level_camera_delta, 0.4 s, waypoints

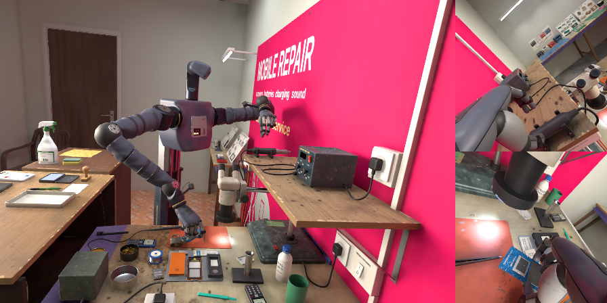R -95 575 955, 5 100 8, 83 0 -56, 26, tips 17 19 107, 16 75 108, 7 45 63, -10 42 56, -22 42 51. L 192 160 1230, 4 94 -34, -9 34 94, 46, tips 15 -16 124, 24 -77 126, 6 -77 125, -10 -40 66, -21 -39 59. Base. Camera 630, 2 21 98, 100 -9 0

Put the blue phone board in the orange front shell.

R491497454500550501485t500509498i501490497m500500500r500500500l501499500 L500500500500500500499t500500500i501500500m500500500r500500500l500500499 B500500500
